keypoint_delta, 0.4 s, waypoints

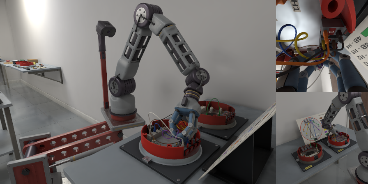R 144 335 590, -39 71 -59, 77 -10 -63, 4, tips 18 -10 141, 18 10 148, -18 8 147, -18 -8 147. Base. Camera 414, -1 27 96, 100 2 0

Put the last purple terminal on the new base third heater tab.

R501498500495501505505499495t500501500i500508502m500470482r500532481 B500500500
